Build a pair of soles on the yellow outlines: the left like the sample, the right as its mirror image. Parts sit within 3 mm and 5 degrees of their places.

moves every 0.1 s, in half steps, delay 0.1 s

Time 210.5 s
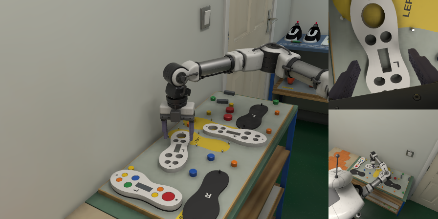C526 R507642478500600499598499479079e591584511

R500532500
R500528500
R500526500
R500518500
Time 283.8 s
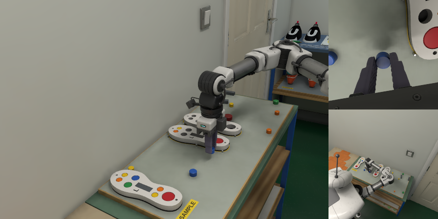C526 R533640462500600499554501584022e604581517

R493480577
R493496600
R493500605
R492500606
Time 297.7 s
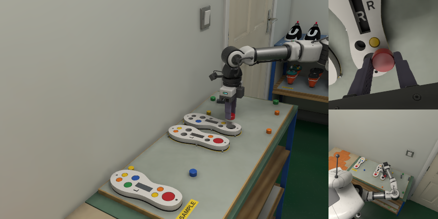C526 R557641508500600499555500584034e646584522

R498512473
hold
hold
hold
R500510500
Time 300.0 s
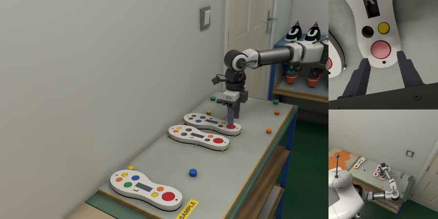C526 R563639503500600499555501584044e651583521

R602496483
R608502481
R602504480
R581510483
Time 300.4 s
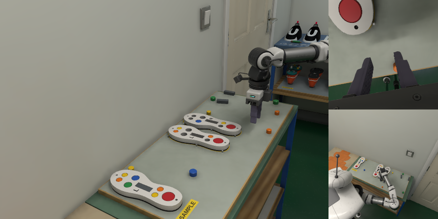C526 R584639500500600499555501584035e673584514

R555514490
R527510495
hold
hold
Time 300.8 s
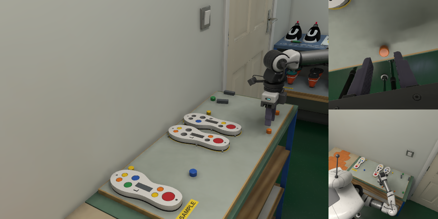C526 R591641498500600499555501584035e681585510

hold
R501514502
R501528502
R501534502
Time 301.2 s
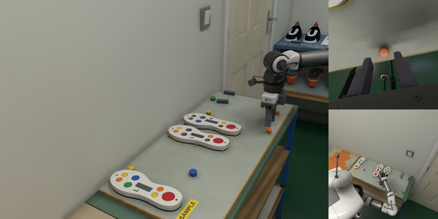C526 R591644498500600499555501584035e681586510

R500530500
R500528500
R502524499
R500514500
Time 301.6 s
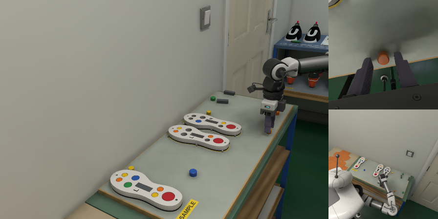C526 R591650498500600499555501584035e681589510

hold
hold
R500498500500500500475
hold
R500500500
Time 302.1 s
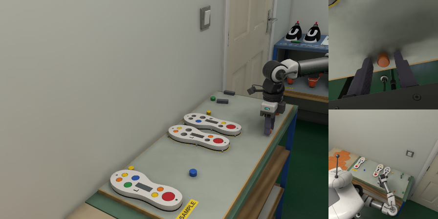C526 R591650498500600499555501584035e681589510

hold
hold
hold
hold
hold
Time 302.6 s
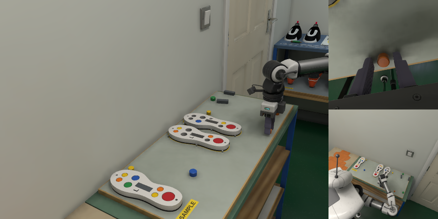C526 R591650498500600499555501584018e681590510

hold
hold
R500496500
R500482500
R500464500
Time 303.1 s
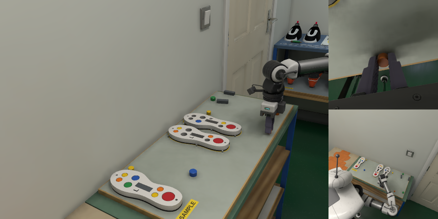C526 R591650498500600499555501584017e681589510

R500448500
R494442501
R462456507
R430478512
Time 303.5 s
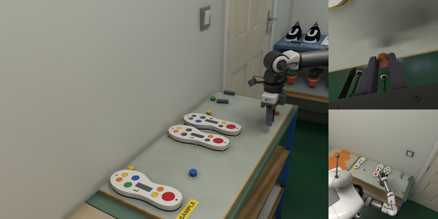C526 R590639499500600499555501584017e678583512

R408494518
R402500520
R398500520
R399502519
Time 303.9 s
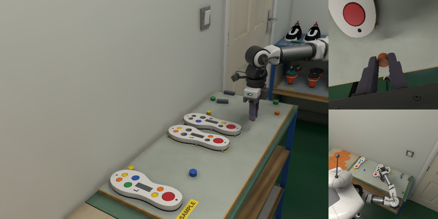C526 R572638502501600498555501584017e657581520

R402512520
R410520517
R430522512
R453518507
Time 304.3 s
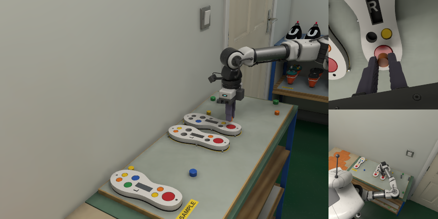C526 R552640506501600498555501584017e639583523

R478510506
R492504502
hold
hold
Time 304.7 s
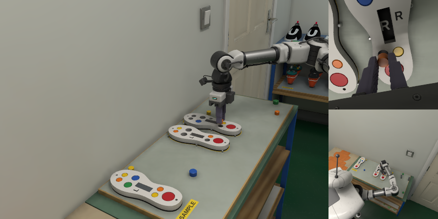C526 R548642507500600498555501584017e636583523

R502510499
R502520499
R502524499
R500520500
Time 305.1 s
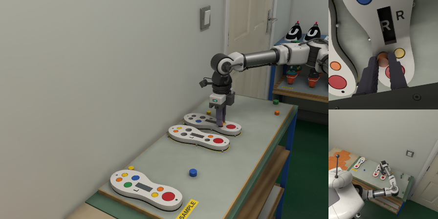C526 R548645506501600498555501584017e636585523

R500510500
hold
hold
R498500501
hold
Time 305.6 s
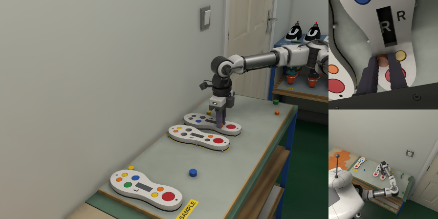C526 R548647506500600498555501584017e636586523

hold
R500500500502500499510
hold
hold
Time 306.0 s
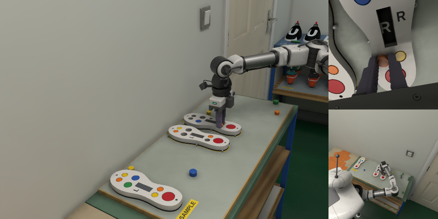C526 R548647506501600499555500584017e636585523

hold
hold
hold
R500498500
R500480500
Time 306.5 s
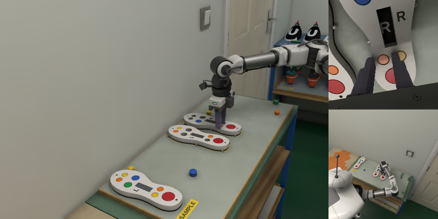C526 R548647506501600499555500584027e636585523

R504464502
R529460513501502502500
R558470526502504503508
R581484537502506503500
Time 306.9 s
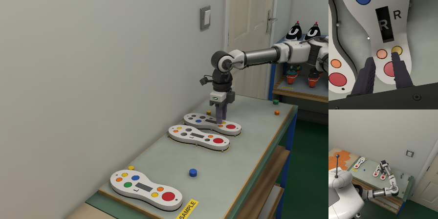C526 R551640508500600500555500583027e643582522

R593496542502506503500e605510483
R599500543502506503500
R601500544502506503500
R601500544502506503500
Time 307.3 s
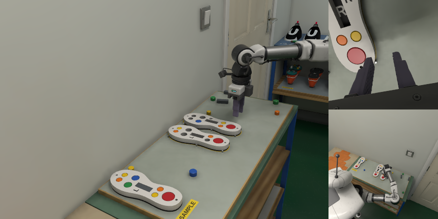C526 R570639517497600501559501581035e665584517

R601500544502506503500
R601500544502506503500
R601500544504506502500
R599502543504506502500
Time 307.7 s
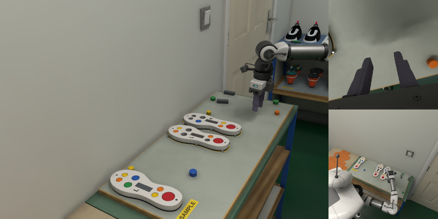C526 R591639526494600503562501578035e686586507

R593506542504504502500
R574512533501504502500
R550514521501504502500
R525510511
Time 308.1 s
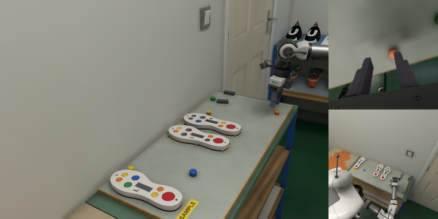C526 R609640533492600505565501576035e698589497

hold
hold
hold
R498514501
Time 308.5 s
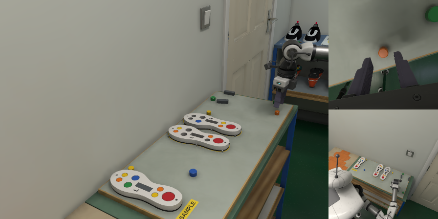C526 R611641534492599506565501576035e699589496

R498526501
R498532501
R498530501
R500526500
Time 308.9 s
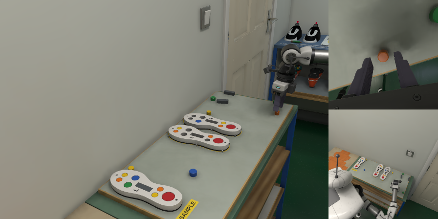C526 R610647535492599506565501576035e699592497

R500522500
R500514500
hold
hold
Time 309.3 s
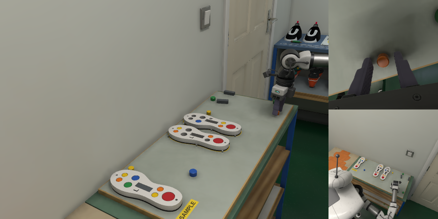C526 R610650535492599506565501576035e699593497

R500500500500500500475
hold
hold
hold
hold
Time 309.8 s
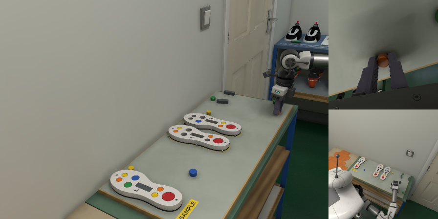C526 R610650535492599506565501576018e699593497

hold
R500496500
R500478500
R499460498e498486501
R493444500
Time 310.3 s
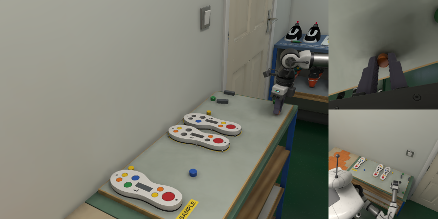C526 R610647535492599506565501576018e699591497

R478442499500498500500
R445460498
R411482496500496500500
R392498495500494500500
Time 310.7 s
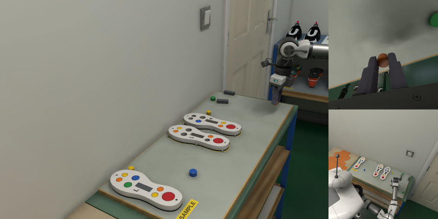C526 R603638534492599506565501576018e690587504

R389500495500494500500
R389500495500496500500
R386500494500496500500
R386500494501496502500
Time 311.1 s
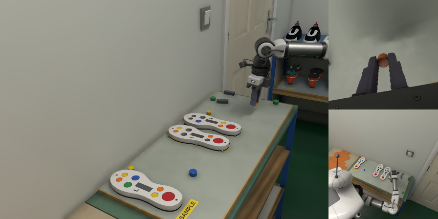C526 R580638533492600505562501579018e670585516

R388500493501494502500
R389500495
R389500495500496500500
R389500495501494502500
